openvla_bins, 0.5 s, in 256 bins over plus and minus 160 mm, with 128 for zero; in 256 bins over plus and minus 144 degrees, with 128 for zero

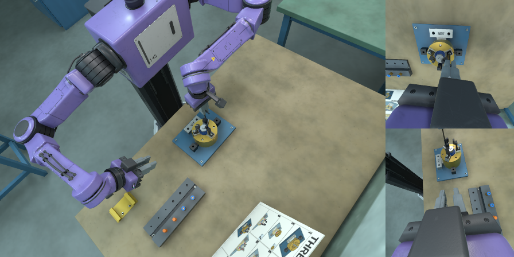R -145 115 758, 58 -22 79, 74 56 -38, 20. L 40 -69 834, 16 41 90, 76 -63 15, 3. Base. Camera 898, -15 -41 -90

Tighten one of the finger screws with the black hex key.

128 128 128 128 128 128 55 128 128 128 136 151 179 1 128 128 128
